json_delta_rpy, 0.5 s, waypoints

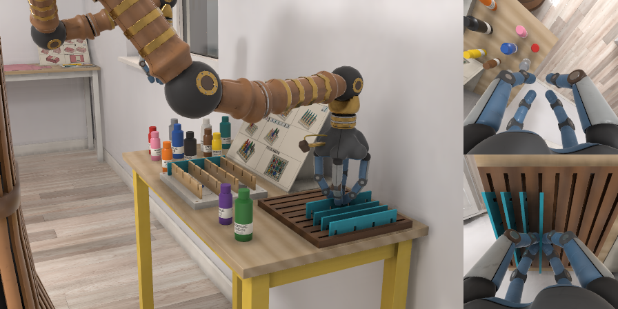R 727 -228 883, 0 -1 -100, 66 76 0, 7, tips 0 -14 177, 13 2 177, 2 13 177, -12 -2 177. L 486 596 1082, -11 -2 -99, -99 6 11, 37, tips 0 28 179, 28 0 179, 0 -28 179, -28 0 179. Base. Camera 20 -1302 1351, 35 90 -27, 93 -36 0

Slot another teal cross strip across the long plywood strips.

{"right": {"position": {"x": -46.6, "y": 76.6, "z": 30.4}, "rotation": {"roll": -0.1, "pitch": -0.2, "yaw": -1.0}, "grip": 0.00, "thumb": {"thumb_x": 0.0, "thumb_y": 9.4, "thumb_z": -5.6}, "index": {"index_x": -16.0, "index_y": -5.1, "index_z": -8.8}, "middle": {"middle_x": -3.0, "middle_y": -14.0, "middle_z": -8.0}, "ring": {"ring_x": 14.0, "ring_y": 5.0, "ring_z": -7.9}}, "left": {"position": {"x": -0.3, "y": 0.1, "z": 0.1}, "thumb": {"thumb_x": 0.0, "thumb_y": -0.2, "thumb_z": 0.3}, "index": {"index_x": 0.3, "index_y": 0.0, "index_z": 0.1}, "middle": {"middle_x": 0.0, "middle_y": -0.3, "middle_z": 0.1}, "ring": {"ring_x": -0.3, "ring_y": 0.0, "ring_z": 0.1}}, "base": {"forward": 0.1, "left": 0.0, "turn_left": 0.0}}
